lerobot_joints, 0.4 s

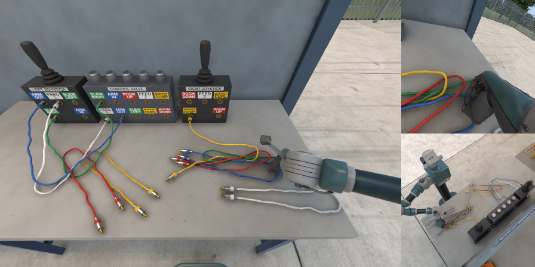R joints 90 77 -114 135 -147 74 -59, 440 -268 9, 17 19 -97, 71 -70 -2, 0, tips 18 37 106, 19 53 108, 6 45 63, -10 42 57, -22 41 51. Torso joints 661. Base. Head 0 47. Camera 132 -4 522, 68 0 -73, 0 -100 0
{"j1.pos": 90.1, "j2.pos": 77.4, "j3.pos": -113.8, "j4.pos": 134.7, "j5.pos": -147.4, "j6.pos": 74.4, "j7.pos": -58.7, "grip.pos": 0, "thumb_x.pos": 18.1, "thumb_y.pos": 36.6, "thumb_z.pos": 106.2, "index_x.pos": 19.4, "index_y.pos": 52.8, "index_z.pos": 108.1, "middle_x.pos": 6.3, "middle_y.pos": 44.7, "middle_z.pos": 63.2, "ring_x.pos": -9.9, "ring_y.pos": 41.5, "ring_z.pos": 56.6, "little_x.pos": -21.9, "little_y.pos": 41.1, "little_z.pos": 51.4, "t1.pos": 661.4, "forward.pos": 0.0, "left.pos": 0.0, "turn_left.pos": 0.0, "pan.pos": 0.0, "tilt.pos": 47.0}

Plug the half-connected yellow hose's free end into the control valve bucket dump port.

{"j1.pos": 90.7, "j2.pos": 78.4, "j3.pos": -113.2, "j4.pos": 134.8, "j5.pos": -146.3, "j6.pos": 74.3, "j7.pos": -60.1, "grip.pos": 0, "thumb_x.pos": 19.3, "thumb_y.pos": 52.4, "thumb_z.pos": 97.2, "index_x.pos": 21.8, "index_y.pos": 37.8, "index_z.pos": 98.1, "middle_x.pos": 6.3, "middle_y.pos": 44.7, "middle_z.pos": 63.3, "ring_x.pos": -9.9, "ring_y.pos": 42.0, "ring_z.pos": 56.1, "little_x.pos": -21.6, "little_y.pos": 41.2, "little_z.pos": 51.4, "t1.pos": 661.4, "forward.pos": 0.0, "left.pos": 0.1, "turn_left.pos": 0.0, "pan.pos": 0.0, "tilt.pos": 47.0}
